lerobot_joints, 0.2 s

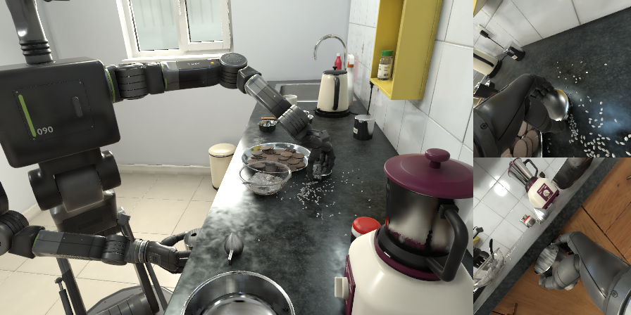R joints 11 1 -57 75 -137 -8 -126, 363 221 854, 3 100 -9, 100 -3 0, 68, tips 15 6 124, 21 88 126, 4 89 126, -12 90 122, -28 89 109. L joints 92 78 -115 80 -126 73 -75, 395 664 935, 0 2 -100, -2 -100 -2, 72, tips 15 -2 124, 22 -89 125, 4 -89 125, -13 -82 121, -28 -84 109. Torso joints 369. Camera 980 -40 1410, -76 50 -42, 57 82 -6
{"right_j1.pos": 10.7, "right_j2.pos": 1.2, "right_j3.pos": -57.3, "right_j4.pos": 74.9, "right_j5.pos": -137.1, "right_j6.pos": -7.6, "right_j7.pos": -125.9, "right_grip.pos": 71, "right_thumb_x.pos": 15.5, "right_thumb_y.pos": 5.8, "right_thumb_z.pos": 124.3, "right_index_x.pos": 20.8, "right_index_y.pos": 88.3, "right_index_z.pos": 125.6, "right_middle_x.pos": 4.4, "right_middle_y.pos": 89.3, "right_middle_z.pos": 125.6, "right_ring_x.pos": -12.4, "right_ring_y.pos": 89.6, "right_ring_z.pos": 121.5, "right_little_x.pos": -27.9, "right_little_y.pos": 89.4, "right_little_z.pos": 109.2, "left_j1.pos": 92.3, "left_j2.pos": 77.7, "left_j3.pos": -115.1, "left_j4.pos": 80.1, "left_j5.pos": -125.8, "left_j6.pos": 72.7, "left_j7.pos": -75.3, "left_grip.pos": 75, "left_thumb_x.pos": 15.0, "left_thumb_y.pos": -2.2, "left_thumb_z.pos": 124.5, "left_index_x.pos": 21.5, "left_index_y.pos": -88.6, "left_index_z.pos": 125.4, "left_middle_x.pos": 4.2, "left_middle_y.pos": -88.9, "left_middle_z.pos": 125.4, "left_ring_x.pos": -12.7, "left_ring_y.pos": -81.8, "left_ring_z.pos": 121.5, "left_little_x.pos": -27.9, "left_little_y.pos": -83.6, "left_little_z.pos": 108.9, "t1.pos": 369.1}

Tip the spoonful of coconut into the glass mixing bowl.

{"right_j1.pos": 10.6, "right_j2.pos": 1.2, "right_j3.pos": -57.3, "right_j4.pos": 75.0, "right_j5.pos": -137.1, "right_j6.pos": -7.6, "right_j7.pos": -125.9, "right_grip.pos": 56, "right_thumb_x.pos": 16.5, "right_thumb_y.pos": 27.6, "right_thumb_z.pos": 122.4, "right_index_x.pos": 20.7, "right_index_y.pos": 76.7, "right_index_z.pos": 125.6, "right_middle_x.pos": 4.0, "right_middle_y.pos": 83.3, "right_middle_z.pos": 124.6, "right_ring_x.pos": -12.1, "right_ring_y.pos": 85.6, "right_ring_z.pos": 121.5, "right_little_x.pos": -27.9, "right_little_y.pos": 89.6, "right_little_z.pos": 109.5, "left_j1.pos": 91.2, "left_j2.pos": 77.8, "left_j3.pos": -115.3, "left_j4.pos": 78.7, "left_j5.pos": -125.7, "left_j6.pos": 71.5, "left_j7.pos": -75.1, "left_grip.pos": 59, "left_thumb_x.pos": 16.1, "left_thumb_y.pos": -33.5, "left_thumb_z.pos": 122.2, "left_index_x.pos": 20.7, "left_index_y.pos": -70.7, "left_index_z.pos": 124.3, "left_middle_x.pos": 3.8, "left_middle_y.pos": -80.3, "left_middle_z.pos": 124.7, "left_ring_x.pos": -12.6, "left_ring_y.pos": -78.5, "left_ring_z.pos": 120.8, "left_little_x.pos": -27.9, "left_little_y.pos": -83.7, "left_little_z.pos": 108.9, "t1.pos": 369.1}
